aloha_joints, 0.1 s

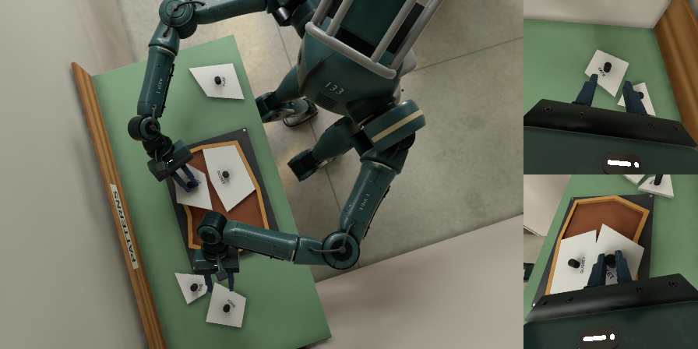R joints 89 19 -89 67 -50 59 -59, 549 58 81, -8 76 -65, 99 10 0, 17. L joints 96 36 -98 81 -132 100 104, 613 339 91, 35 68 -65, 88 -47 -1, 46. Torso joints 293. Base. Camera 438 234 1154, -7 -9 -99, -86 51 1
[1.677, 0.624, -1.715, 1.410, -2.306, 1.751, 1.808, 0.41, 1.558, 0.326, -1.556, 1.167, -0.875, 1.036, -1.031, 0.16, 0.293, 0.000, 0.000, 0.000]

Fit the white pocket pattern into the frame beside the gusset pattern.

[1.654, 0.534, -1.713, 1.198, -2.299, 1.798, 1.848, 0.41, 1.523, 0.178, -1.517, 0.943, -0.836, 1.201, -1.225, 0.00, 0.293, 0.000, 0.000, 0.000]
